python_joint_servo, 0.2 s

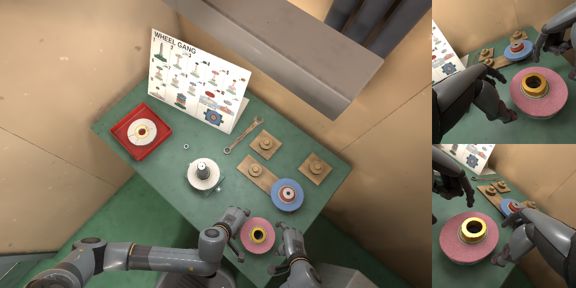R joints 17 61 -64 112 15 -33 66, 466 -147 64, -7 22 -97, 96 28 -1, 48, tips 17 3 124, 27 90 125, 6 44 75, -13 40 67. L joints 6 23 -60 106 -15 -67 80, 435 -7 65, 0 -22 -98, -99 -11 2, 47, tips 17 -3 124, 27 -90 125, 6 -44 75, -13 -40 67. Torso joints 810. Base. Camera 351 18 1076, 28 20 -94, 53 -85 -2
right.servo_j([0.296, 1.071, -1.112, 1.958, 0.253, -0.569, 1.156])
right.gripper.move(0.048)
right.move_thumb(0.017, 0.003, 0.124)
right.move_index(0.027, 0.090, 0.125)
right.move_middle(0.006, 0.044, 0.075)
right.move_ring(-0.013, 0.040, 0.067)
left.servo_j([0.100, 0.402, -1.039, 1.845, -0.267, -1.163, 1.397])
left.gripper.move(0.047)
left.move_thumb(0.017, -0.003, 0.124)
left.move_index(0.027, -0.090, 0.125)
left.move_middle(0.006, -0.044, 0.075)
left.move_ring(-0.013, -0.040, 0.067)
torso.move(0.810)
base.move(0.000, 0.000, 0.000)

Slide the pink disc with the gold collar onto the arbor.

right.servo_j([0.273, 1.036, -1.111, 1.911, 0.221, -0.546, 1.153])
right.move_thumb(0.016, 0.003, 0.124)
left.servo_j([0.099, 0.385, -1.046, 1.787, -0.288, -1.120, 1.417])
left.gripper.move(0.048)
